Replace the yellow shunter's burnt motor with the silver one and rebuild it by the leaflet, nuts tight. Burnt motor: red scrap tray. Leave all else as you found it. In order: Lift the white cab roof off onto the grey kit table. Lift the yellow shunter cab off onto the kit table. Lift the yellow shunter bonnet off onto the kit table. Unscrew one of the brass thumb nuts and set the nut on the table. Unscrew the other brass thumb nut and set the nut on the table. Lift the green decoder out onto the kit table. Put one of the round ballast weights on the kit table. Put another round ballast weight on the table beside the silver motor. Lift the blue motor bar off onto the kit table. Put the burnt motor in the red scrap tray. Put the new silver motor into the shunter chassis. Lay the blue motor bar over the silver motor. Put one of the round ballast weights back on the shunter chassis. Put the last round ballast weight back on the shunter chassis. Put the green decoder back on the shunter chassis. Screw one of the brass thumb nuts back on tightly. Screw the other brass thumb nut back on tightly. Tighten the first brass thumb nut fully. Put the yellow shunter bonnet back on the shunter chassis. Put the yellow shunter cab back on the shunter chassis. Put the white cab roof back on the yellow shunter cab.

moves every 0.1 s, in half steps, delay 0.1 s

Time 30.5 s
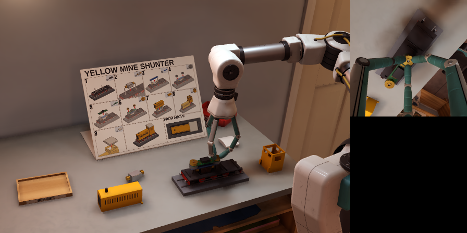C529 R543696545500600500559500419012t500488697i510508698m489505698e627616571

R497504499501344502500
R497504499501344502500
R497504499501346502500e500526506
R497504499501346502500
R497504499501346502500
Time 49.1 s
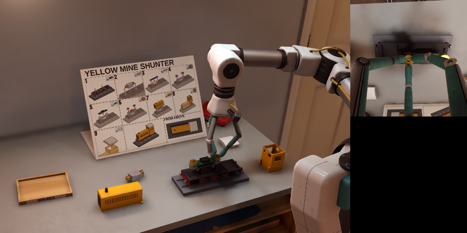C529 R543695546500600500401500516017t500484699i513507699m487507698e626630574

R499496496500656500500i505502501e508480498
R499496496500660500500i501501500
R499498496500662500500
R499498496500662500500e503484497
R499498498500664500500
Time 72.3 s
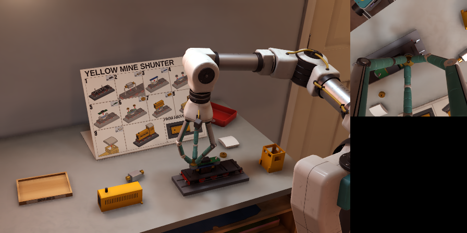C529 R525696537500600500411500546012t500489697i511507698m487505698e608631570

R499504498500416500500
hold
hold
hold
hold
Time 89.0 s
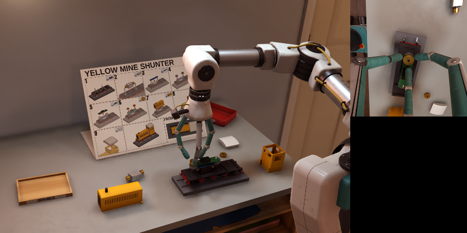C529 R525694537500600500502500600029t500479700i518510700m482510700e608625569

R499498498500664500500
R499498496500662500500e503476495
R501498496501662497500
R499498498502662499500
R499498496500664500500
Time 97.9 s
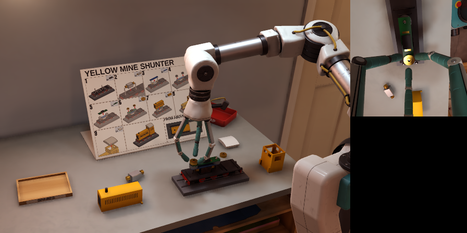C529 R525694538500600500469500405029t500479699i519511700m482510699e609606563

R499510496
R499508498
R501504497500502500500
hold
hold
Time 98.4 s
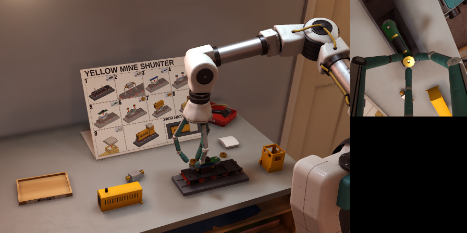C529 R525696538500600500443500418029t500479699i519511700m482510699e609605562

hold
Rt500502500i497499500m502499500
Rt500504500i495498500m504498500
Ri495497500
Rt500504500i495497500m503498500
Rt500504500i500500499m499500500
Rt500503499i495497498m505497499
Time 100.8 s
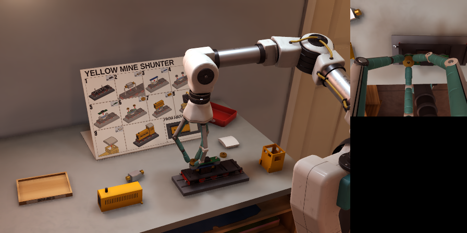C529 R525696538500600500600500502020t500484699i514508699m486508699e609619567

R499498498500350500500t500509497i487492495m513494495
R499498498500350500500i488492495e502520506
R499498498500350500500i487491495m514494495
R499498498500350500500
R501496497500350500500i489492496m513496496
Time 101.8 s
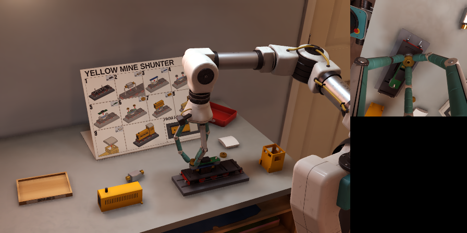C529 R525696538500600500453500588020t500483699i514508700m486508699e608627569

R499492498500348500500
R499496496500356500500i486492495m512493496e501510502
R499496496500394500500
hold
R501492496500476500500
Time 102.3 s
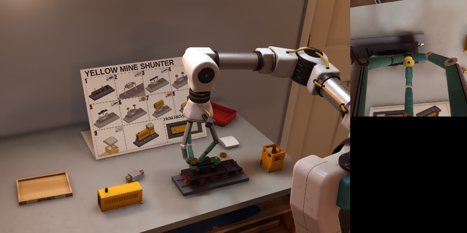C529 R525696538500600500401500511020t500484699i515507700m487508699e608629570

R501490496
Ri485493495m512493495
R499494498
hold
hold
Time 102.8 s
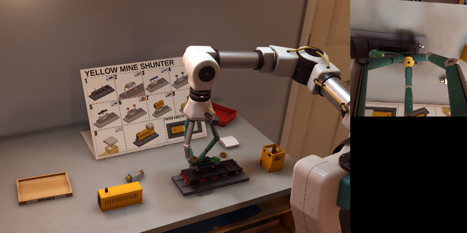C529 R525694538500600500400500500019t500484699i514508700m486508699e608629570

Rt500506498i491494496m509496497
hold
R496492495500502500500
R491482492500506500500
R476482485500516500500
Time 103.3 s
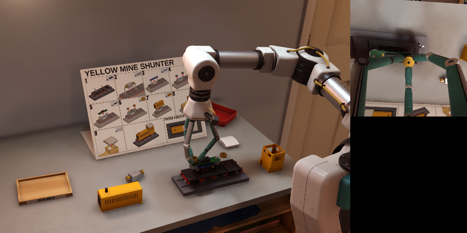C529 R525694538500600500400500501020t500484699i514508699m486508699e608629570

R454496475500530500500
R431520464500546500500
R414542457500558500500
R409560452502562499500
R413574453502560499500
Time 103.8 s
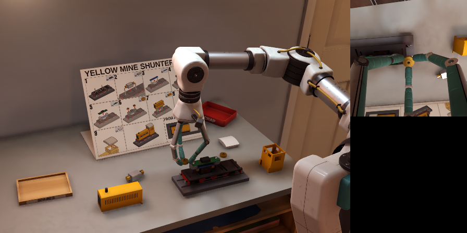C529 R516695533500600500402500522020t500484699i514508699m486508699e598629566

R426584461500552500500
R446590471501538502500t500507498i489494496m511495496
R467584481501524502500t500509498i488493496m512494496
R484566489501512502500t500509497i487493495
R492542494
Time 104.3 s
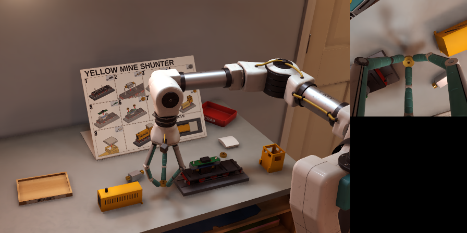C529 R502712526501600500415501552020t500484699i514508699m486508699e585636559

R499522496m513493495
Rt500507498i489493496m511494496
Rt500505499i491494497m509495497
hold
hold
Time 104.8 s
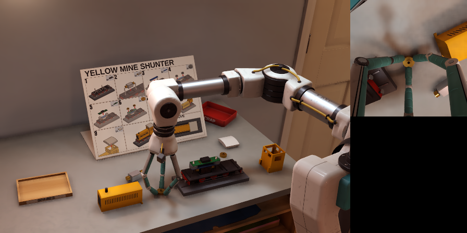C529 R502717526500600500416500554020t500484699i514508699m486508699e584639559

Rt500503499i496497499m505498499
Rt500501500i500501500m500501500
Rt500499500i501501500m499501500
R499494498t500499500i501501500m499501500
R499472498t500498500i502501500m498501500
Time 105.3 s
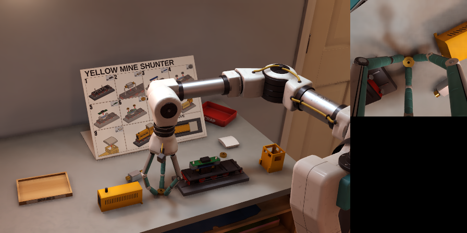C529 R502717526500600500416500554022t500483699i515509699m485509699e584639559

R502444499500502500500t500497500i502501500m498501500
R516414505500510500500t500495500i505503500m495503500
R535400516500518500500
R558402529500530500500t500497500
R578414538500540500500
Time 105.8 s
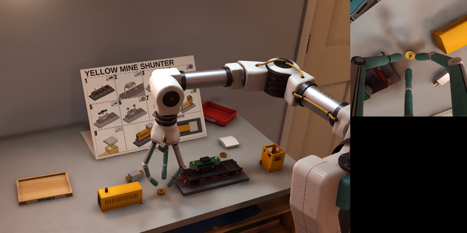C529 R503707527500600500418500558033t500477699i520512699m480512699e586634560

R593430545499548498500
R602442549501552497500e600466541
R605454552501554497500e607468538
R603466550501554497500
R585484542499544498500
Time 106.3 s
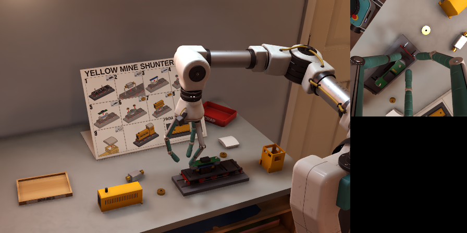C529 R521693536500600500440500580035t500476699i521513699m479512699e604626568

R565502531499534498500
R537508517499520498500
hold
hold
hold
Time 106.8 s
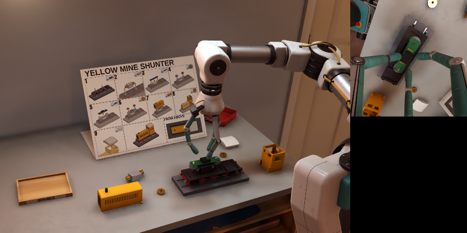C529 R533692543500600500459500591036t500476699i521513699m479512699e617625572

hold
R499518498
R499534498
R501536497
hold
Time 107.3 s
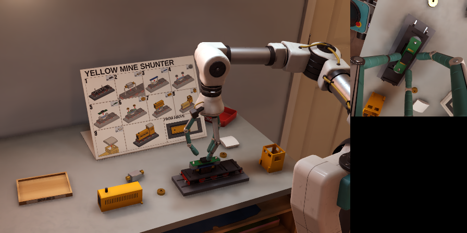C529 R534694543501600500459500591036t500476699i521513699m479512699e617626572

hold
hold
hold
Rt500502500i498498500m502499500
Rt500507500i496497500m507496500
Rt500509500m508495500
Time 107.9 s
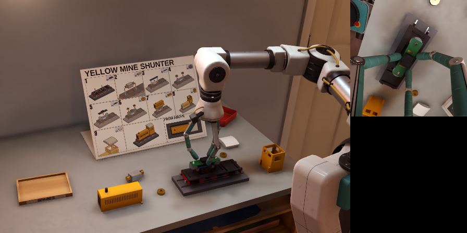C529 R534697543501600500459500591035t500476699i520512699m479512699e617628572

Rt500504500i496498500m504498500
Rt500499500i496497500m504497500
Rt500503499i497498499m503497499
Rt500507498i496496498m506495497
Rt500508498i498497498m504496498
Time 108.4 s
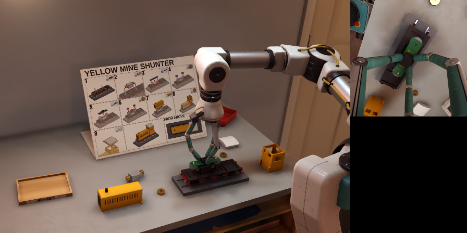C529 R534697543501600500459500591023t500480700i515509700m486509700e617628572

Ri498496499m503495498
Ri497497499m503496499
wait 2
R499476498
R497458499
R489448506
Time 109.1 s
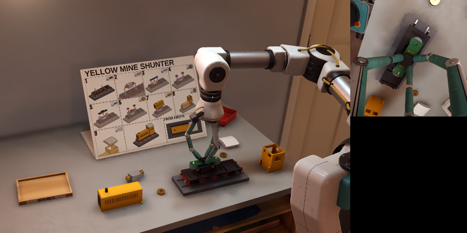C529 R534697543501600500459501591020t500482699i513509699m489509699e617628572

R478460518
R460494538
R441530557
R425558573
R417572582
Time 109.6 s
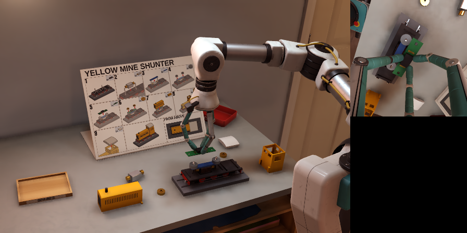C529 R529692548501600500459501591020t500482699i513509699m489509699e614626571

R414578585
R417580586
R419580581
R426576575
R444564554503498503500
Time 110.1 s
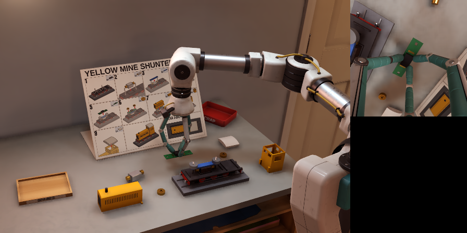C529 R512707565501600499459502591020t500482699i513509699m489509699e601635568

R465550535
R484530516
hold
hold
hold
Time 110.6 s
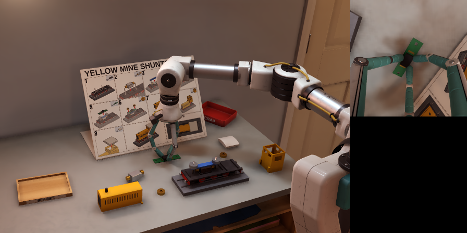C529 R505717573500600500459500591020t500482699i513509699m489509699e594641565

hold
hold
Rt500504499i498498499m502497499
Rt500501500i499499500m501499500
Rt500499500i501500500m499500500
R499496496t500499500i502501500m499501500
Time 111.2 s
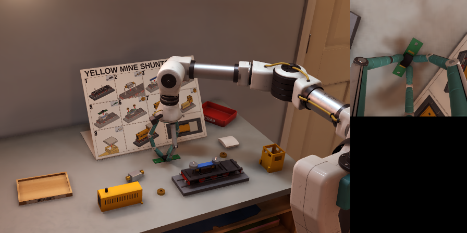C529 R505717573500600500459500591020t500481699i513509698m489509699e594641565

R501470496t500498500m498501500
R504440492t500498500i503501500m497502500
R522412482t500495499i505503500m493503500e519450506
R542402467t500496500i505502501m493503501
R569412448i505502501m494502501
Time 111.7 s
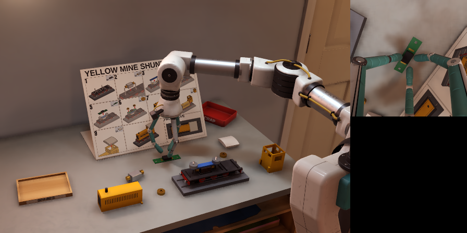C529 R505710572500600500459500591028t500478699i516511699m485511699e595637565

R588428433m497500501
R603448424i502500500
R610462420m499500500
R614470416
R612476417
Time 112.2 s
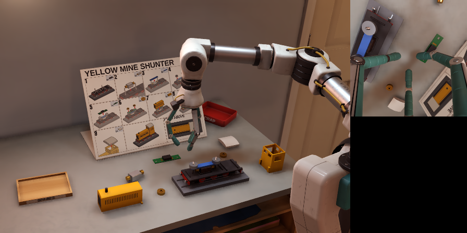C529 R522697560499600501459499591037t500475700i521512699m479512700e611629571

R603480422
R589482431
R560488453
hold
hold
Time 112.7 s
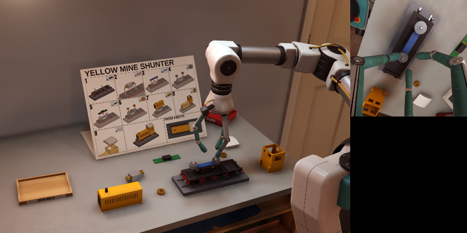C529 R541693547499600501459499591037t500475700i522512699m479513700e626627574

R503498495
hold
hold
R499516496e503506501
R499532496e501512502
